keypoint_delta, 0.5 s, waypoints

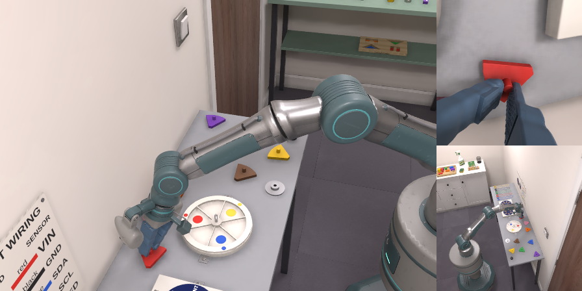R -216 882 648, -35 93 -8, -61 -29 -73, 10. Camera 910, -3 65 76, 100 4 0

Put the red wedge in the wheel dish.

R518432520495496480514502490
